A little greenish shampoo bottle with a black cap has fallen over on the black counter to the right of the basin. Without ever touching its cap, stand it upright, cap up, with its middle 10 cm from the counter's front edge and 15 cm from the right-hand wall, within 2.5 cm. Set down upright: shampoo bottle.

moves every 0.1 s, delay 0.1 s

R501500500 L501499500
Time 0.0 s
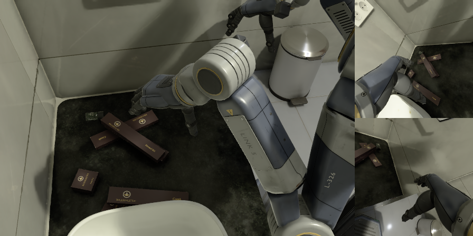C553 R542644421500600500419500559096t515488623i521606624m504606625r487607622l472604602e614649393 L492639355500600500581500441096t515512623i521394624m504394625r487393622l472396602e547643299

Lm500502500
Li498500500m500519499r500511501l500502501
R502499501 Li496500500m500544485r500542494l502524507
Li495500500m501555462r502563467l506554496
Lm502540457r503550448l507560468
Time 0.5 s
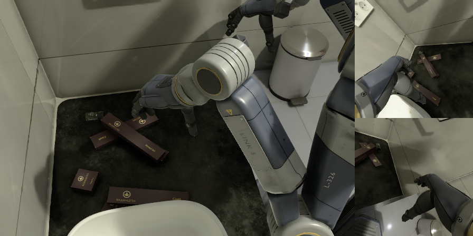C553 R542644421500600500419500559096t515488623i521606624m504606625r487607622l472604602e614649393 L492639355500600500581500441085t515512623i518395624m504429617r487424620l473412608e547643299

Li498500500m502517470l505537455
Ll501511465
Lm500501494l500500486
Lt500499500i500501500m500500495r500499495l500499494
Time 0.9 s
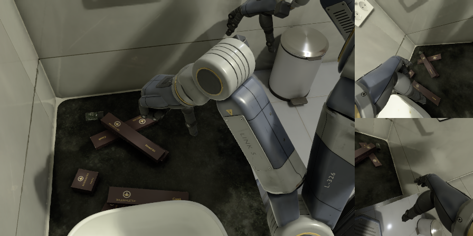C553 R542644421500600500419500559096t515488623i521606624m504606625r487607622l472604602e614649393 L492639355500600500581500441071t515512623i515395624m506457579r490461571l478462564e547643299

L498502505499503501500t500491501i500509501
L491507511499507503500t500486501i500512501
R501500500 L483513516498511505500t500485501i500515501
L477516521497514506500t500487500i500514500
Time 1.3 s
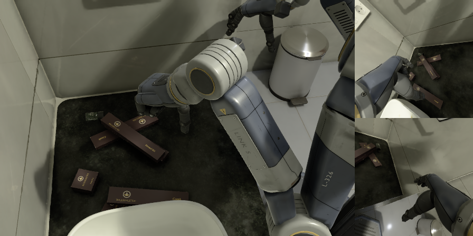C553 R542644421500600500419500559096t515488623i521606624m504606625r487607622l472604602e614649393 L489641358498600499577501436055t515501624i515406625m506457574r490460566l479461560e546643300

L474518524497516507500t500487500i500513500
L473519525497516508500t500487500i500512500
L474520525497516508500t500488500i500511500e485494501
L474520525497516508500t500496500i500505500
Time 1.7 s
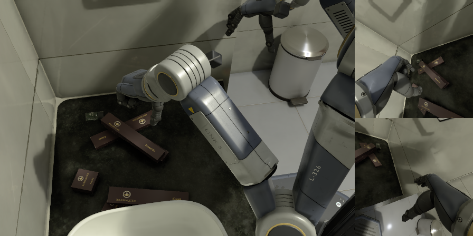C553 R542644421500600500419500559096t515488623i521606624m504606625r487607622l472604602e614649393 L477649368487599495559504420030t515485624i515423625m506457574r490460566l479461560e541642301

L473520524497516508500t501482496i502519496m500500498r500500498l500500498
L473521525498517507500t500498500i500502500m500499500r499500500l501500500
L472522526498517507500t500498500i500502500m500500501r499500500
L471522526497516508500t499505502i498493502r500500501l500500501
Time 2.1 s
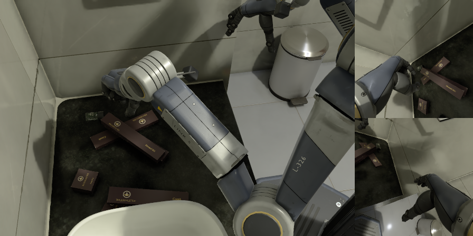C553 R542644421500600500419500559096t515488623i521606624m504606625r487607622l472604602e614649393 L464659379476597496537505407015t516475623i516433624m506456573r490460566l479461559e533639303

L471524526497516508500
L471525526498517508500
L470527526498516507500i500499500
L470529526497515507500e474486523
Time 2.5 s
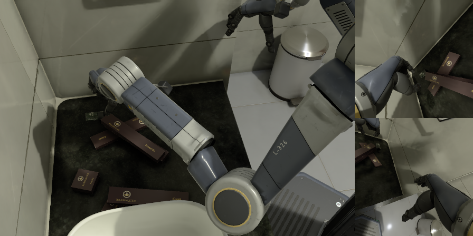C553 R542644421500600500419500559096t515488623i521606624m504606625r487607622l472604602e614649393 L450670391465594498513503401020t515478625i515429626m506457575r490460566l478461560e522635309

L472529525498513506500
L476527521499510505500
L482523516500506504500
L488518512
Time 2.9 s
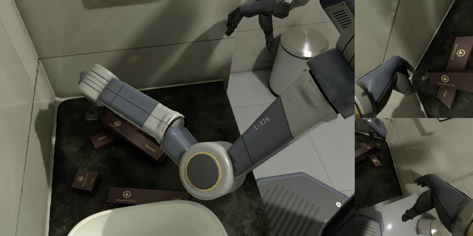C553 R541644421500600500419500559096t515488623i521606624m504606625r487607622l472604602e614649394 L438683401459591502495500400020t515478625i515429626m506457575r490460566l478461560e512630320

L494511507
L499504502500500500500
hold
hold
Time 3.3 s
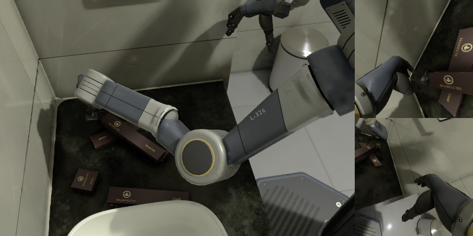C553 R542644421500600500419500559096t515488623i521606624m504606625r487607622l472604602e614649394 L435687403458591502494500400020t515478625i515428626m506457575r490460566l478461560e511629326

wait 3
L502498501
hold
hold
L501500500
L501509499
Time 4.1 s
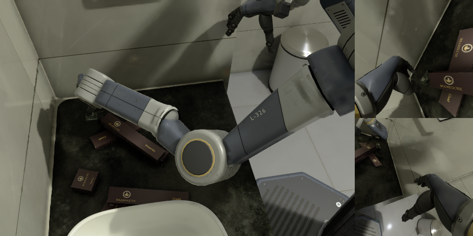C553 R542644421500600500419500559096t515488623i521606624m504606625r487607622l472604602e614649394 L436687403458591502494500400020t515478625i515428626m506457575r490460566l478461560e511629326

L500519498
L500524498
L501522499
L501514499
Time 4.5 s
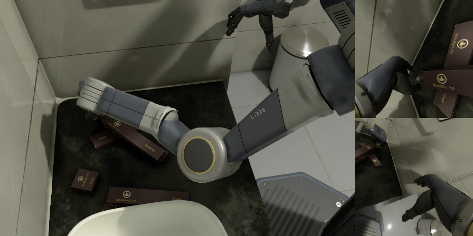C553 R542644421500600500419500559096t515488623i521606624m504606625r487607622l472604602e614649394 L435694402458591502494500400020t515478625i515428626m506457575r490460566l478461560e511631329

L501506500
L501501500
hold
hold
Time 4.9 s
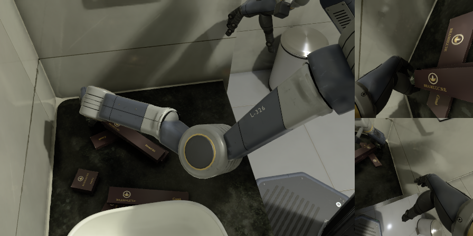C553 R542644421500600500419500559096t515488623i521606624m504606625r487607622l472604602e614649394 L435698402458591502494500400020t515478625i515428626m506457575r490460566l478461560e512632331

Lt500493500i500505500
hold
Lt500493500i500506500
Lt500495500i500506500
Lt500499499i500502499
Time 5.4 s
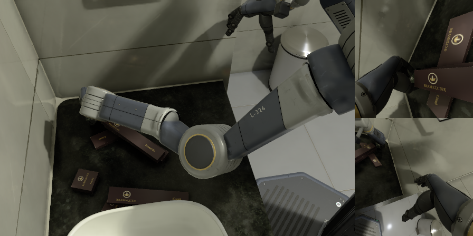C553 R542644421500600500419500559096t515488623i521606624m504606625r487607622l472604602e614649394 L435698402458591502494500400012t515472625i515433626m506457575r490460566l478461560e512632331

Lt501494498i501506498m500500499r500500499l501500499
Lt501488496i501511496m500500497r500500497l501500497
Lt502485495i502513496
L501498500t501486496m500500497r500500497l501500497
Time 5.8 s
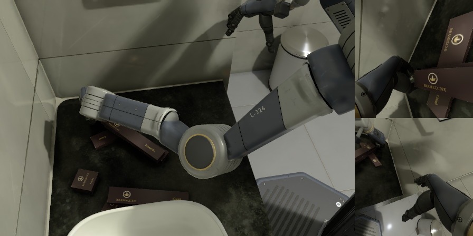C553 R542644421500600500419500559096t515488623i521606624m504606625r487607622l472604602e614649394 L435698402458591502494500400009t515470624i515436625m506457573r490460565l479461559e512632331

L501496500m500500497r500500497l501500497
L502489500m500500497r500500497
L502480500m500500497r500500497l500500498e496495490
L501475500m500500497r500500497l500500498e495493489
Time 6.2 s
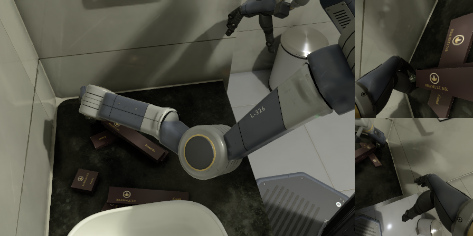C553 R542644421500600500419500559096t515488623i521606624m504606625r487607622l472604602e614649394 L435697402458591502494500400008t515469624i516436625m506456569r490460561l479461555e512631330

L502476500e496493492
L502483500m500500497r500499498l500499498
L501491500
Lm500500497
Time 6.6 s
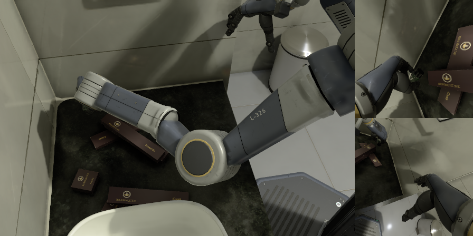C553 R542644421500600500419500559096t515488623i521606624m504606625r487607622l472604602e614649394 L435687402458591502494500400008t515469624i516436625m507456566r490460558l479461553e510629326

Lm500499498r499499499l500499499
hold
L505497500500500498500
L512494500501500493500t502488497r500499499l500499500
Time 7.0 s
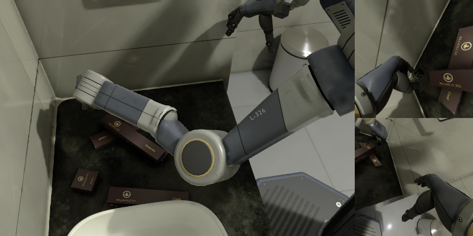C553 R542644421500600500419500559096t515488623i521606624m504606625r487607622l472604602e614649394 L435687402458591502494500400008t515469624i516436625m507456563r490459557l478459551e510629326

L522491500501499488500
L530490499502498484500
L536490499502497482500
L540490499502497481500
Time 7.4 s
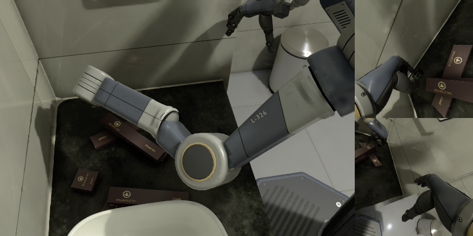C553 R542644421500600500419500559096t515488623i521606624m504606625r487607622l472604602e614649394 L444684402473596504496503400008t515469624i516436625m507455563r490458556l478458551e511629323

L542491499502498481500e506504490
L544493499502498481500e508506490
L545495499502498481500e511509492
L546497499502498481500e513510493
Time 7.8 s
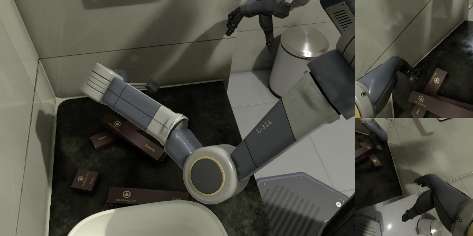C553 R542644421500600500419500559096t515488623i521606624m504606625r487607622l472604602e614649393 L463681401501600506501506400008t515469624i516436625m507455563r490458556l478458551e514631319

L546500499502498481500
L545502499502498481500
L543504499502498481500
L542506499501498481500
